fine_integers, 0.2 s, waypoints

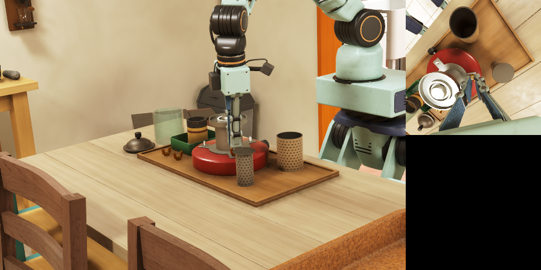R 564 67 97, -5 -8 -100, 43 90 -10, 11. Base. Camera 1494 1187 547, -57 -77 -29, -79 61 -7
56396,6685,9703,-6893,-30276,1452,1100,0,0,0

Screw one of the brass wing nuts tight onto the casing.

56240,6449,9703,669,-30831,1257,1100,-18,12,0
